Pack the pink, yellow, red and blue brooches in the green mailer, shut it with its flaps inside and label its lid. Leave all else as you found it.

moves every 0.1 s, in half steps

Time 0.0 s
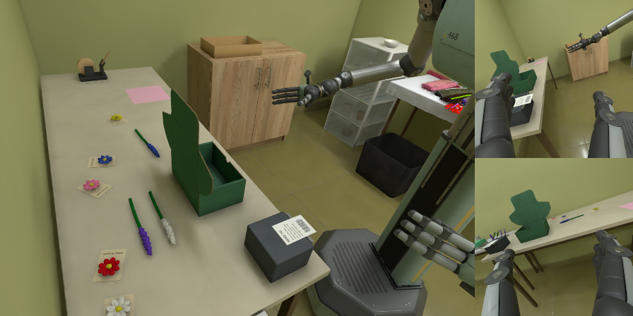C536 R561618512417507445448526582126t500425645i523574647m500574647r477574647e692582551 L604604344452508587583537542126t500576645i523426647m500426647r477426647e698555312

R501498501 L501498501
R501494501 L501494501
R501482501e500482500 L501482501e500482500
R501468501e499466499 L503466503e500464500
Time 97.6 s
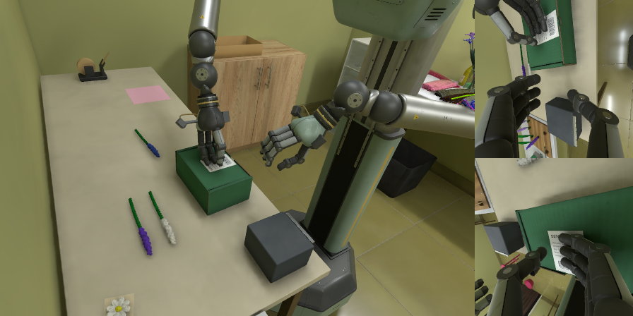C536 R497625413523587456459550576020t500479645i523516646m500517646r477518646e483511502 L534609395438578491575562524044t500532645i523470647m500470647r477470646e660571397

Ri500503501m500502501
Ri500504502
Rm500503502
Ri500505502r500503501
Ri500506502m500504502
hold
Ri500507502m500505502r500503501 L500500500
Rr500503501
Ri500507502
Ri500507502m500505502r500503501 L501500501
Ri500508502m500506501
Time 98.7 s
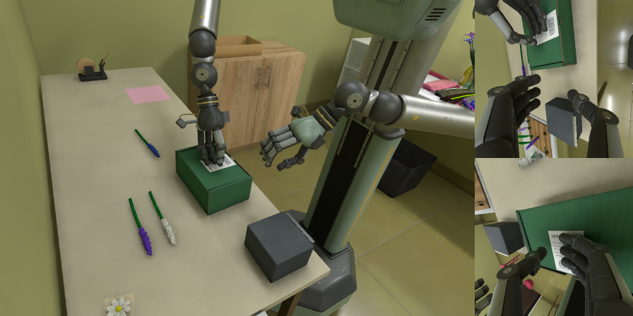C536 R497624413523587456459550576021t500479645i523517646m500518646r477518646e482511501 L534609395438578491575562524044t500532645i523470647m500470647r477470646e660571397

Rr500503501
R503496500i500508503m500506502
R501482501r500503501
R493480513r500501500
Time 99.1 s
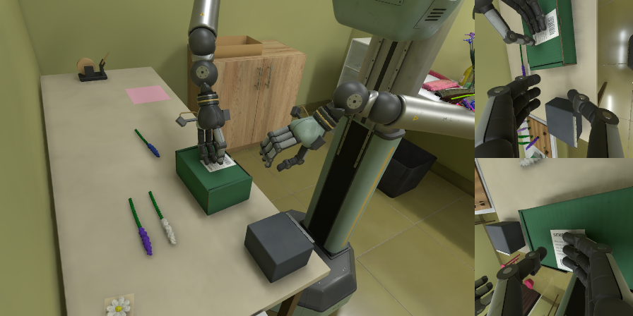C536 R497622413523587456459550576026t500479645i523524649m500523648r477521647e482510502 L534610395438578491575562524044t500532645i523470647m500470647r477470646e660571397

R483488528i500500499m500498499r500499500
R486506528i500496498m500496498r500498499
R494524514i500495498
R501524504
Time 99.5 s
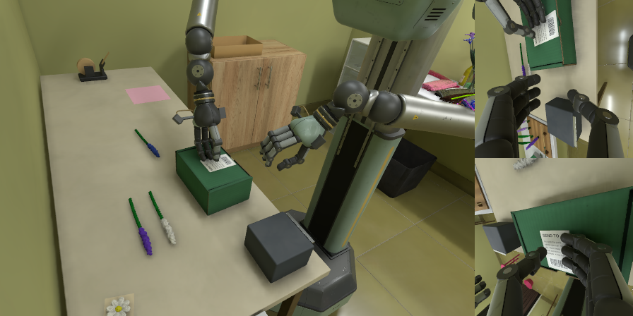C536 R494624417523587456459550576021t500479645i523518646m500518646r477519646e482510505 L534609395438578491575562524044t500532645i523470647m500470647r477470646e660571397

Ri500499500m500499500
R503496497i500502501r500501501
R503480497i500503502
R486476486m500502501
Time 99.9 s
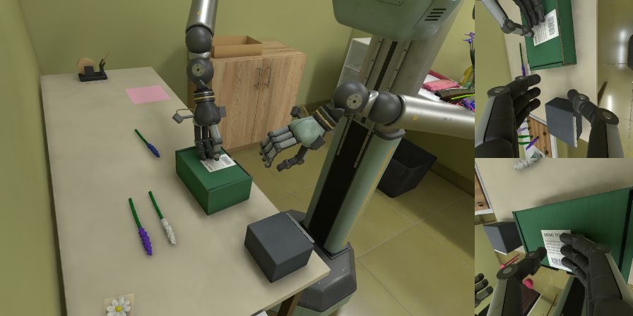C536 R494623417523587456459550576021t500479645i523519646m500518646r477519647e482509506 L534610395439578491575562524044t500532645i523470647m500470647r477470646e660571397

R462486473m500501500
R466506478
R486524489
R500522497i500499499
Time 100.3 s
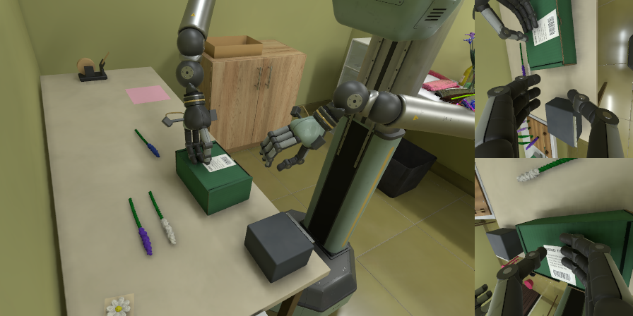C536 R488624412524587456459550576021t500479645i523517646m500518646r477518646e482510501 L534609395438578491575562524044t500532645i523470647m500470647r477470646e660571397

Ri500501500
R503496503i500503501
R503480503m500502502
R517478494m500502501
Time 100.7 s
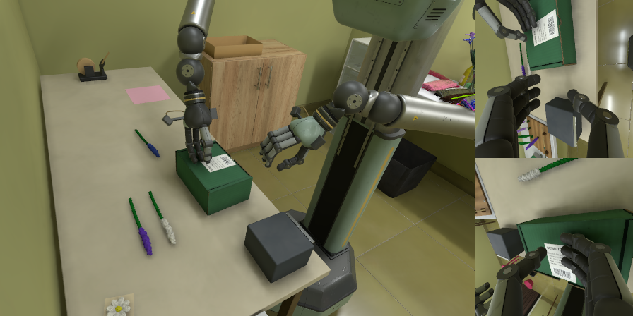C536 R488623413524587456459550576022t500479645i523519647m500519646r477519647e482510502 L534610395438578491575562524044t500532645i523470647m500470647r477470646e660571397

R538486484m500500501
R537508486m500499500
R517524494i500499500
R503522500
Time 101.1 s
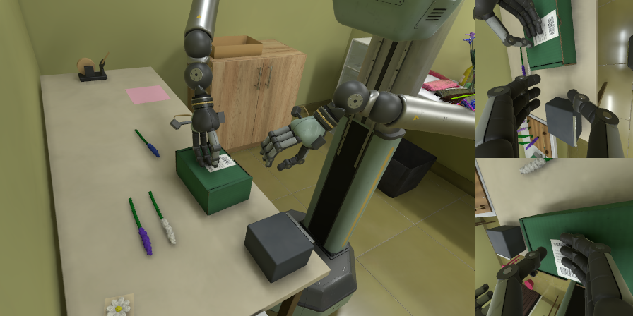C536 R494624410523587456459550576021t500479645i523519647m500518647r477519647e483511500 L534609395438578491575562524044t500532645i523470647m500470647r477470646e660571397

Ri500501500m500501500
R501498501
R503484500m500504501
R500468503t500496500i500507501m500507500r500506500e494474509
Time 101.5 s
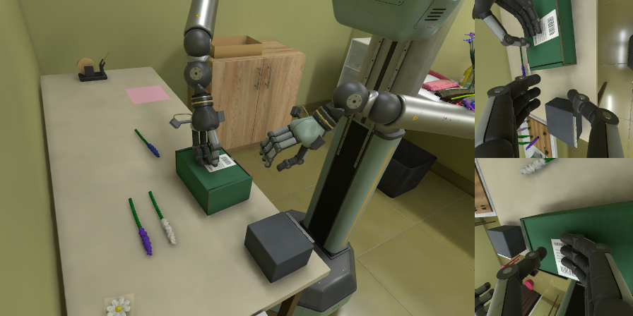C536 R493623410523587456459550576022t500479645i523519646m500519647r477519647e483511500 L534610395439578491575562524044t500532645i523470647m500470647r477470646e660571397

R497456509t500493500i500508500m500508500r500508500e492466511
R485452530t500490500i500510500m500510500r500510500
R471454553
R461452565t500494500
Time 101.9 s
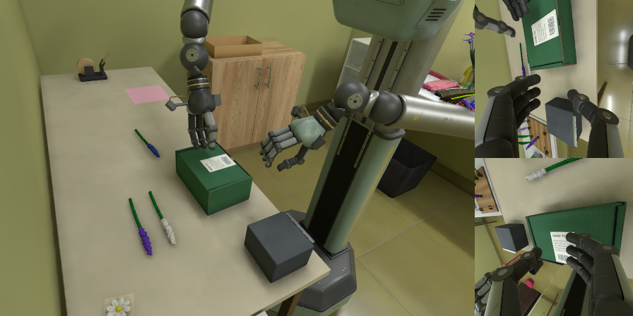C536 R490614416523587456459550576039t500471645i523528647m500528647r477528647e481503507 L534609395438578491575562524044t500532645i523470647m500470647r477470646e660571397

R457452570r500502500
R461456563
R468460555e500480554
R476468541e502494544
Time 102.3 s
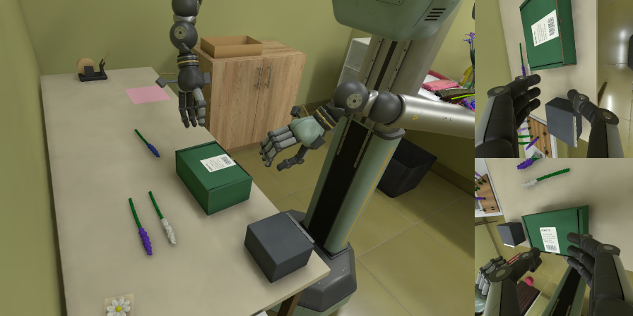C536 R480603431523587456459550576044t500468645i523530647m500530647r477530647e480496522 L534609395438578491575562524044t500532645i523470647m500470647r477470646e660571397

R486480526
R494490511
hold
hold
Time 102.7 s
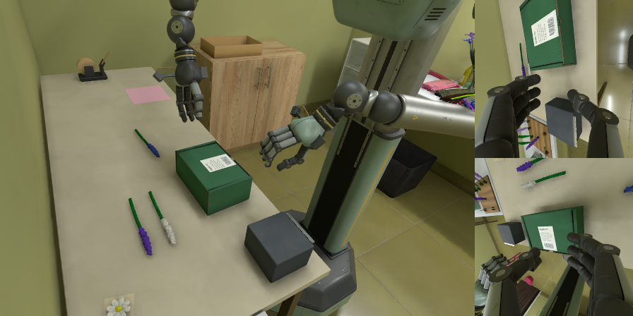C536 R479602433523587456459550576044t500468645i523530647m500530647r477530647e481495525 L534609395438578491575562524044t500532645i523470647m500470647r477470646e660571397

hold
hold
hold
R517506489t500503500i500498500m500497500r500497500
R535514476t500506500i500494500m500494500r500494500
